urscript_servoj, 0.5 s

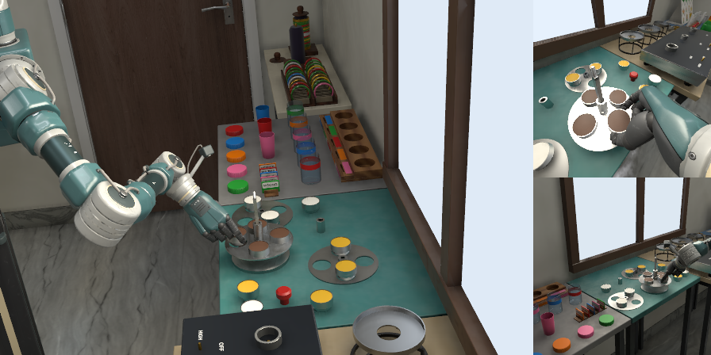R joints 32 55 -70 119 6 -95 158, 466 -247 877, 52 12 -85, 14 -99 -5, 29, tips 15 15 124, 15 73 125, 7 45 62, -10 42 56, -22 42 51. Torso joints 784. Base. Camera 125 -1631 1745, 26 85 -46, 94 -34 -9
servoj([0.5612, 0.9664, -1.2278, 2.0829, 0.0972, -1.6534, 2.7555])
rq_move(177)
set_thumb([0.015, 0.015, 0.124])
set_index([0.015, 0.073, 0.125])
set_middle([0.007, 0.045, 0.062])
set_ring([-0.010, 0.042, 0.056])
set_little([-0.022, 0.042, 0.051])
set_torso([0.784])
set_base([0.000, 0.000, 0.0000])

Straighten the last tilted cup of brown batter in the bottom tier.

servoj([0.5460, 0.9536, -1.2337, 2.0550, 0.0788, -1.6340, 2.7643])
rq_move(217)
set_thumb([0.015, 0.024, 0.123])
set_index([0.016, 0.064, 0.124])
set_ring([-0.011, 0.042, 0.056])
set_little([-0.022, 0.042, 0.050])
set_base([0.000, 0.000, 0.0002])
